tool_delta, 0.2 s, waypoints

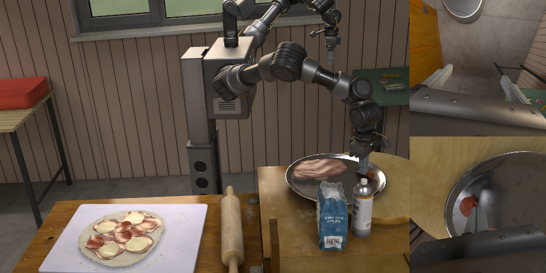R 464 809 1345, 5 100 5, -70 7 -71, 1. L 550 670 2163, 0 100 0, 20 0 98, 110. Base. Camera 978, -4 43 90, 100 9 0

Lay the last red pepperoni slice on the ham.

R500499497500500500499 L500500500 B500500500
